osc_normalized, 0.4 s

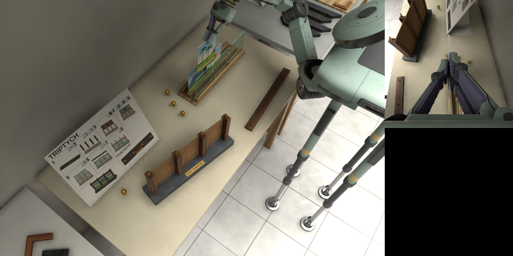R 664 191 363, 6 71 -71, 100 -8 0, 2. Base. Camera 89 1081 1360, 31 -42 -85, -80 -59 0

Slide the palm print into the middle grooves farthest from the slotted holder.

[-0.066, 0.589, 0.019, 0.021, 0.005, -0.044, 1.00, 0.000, 0.000, 0.000]
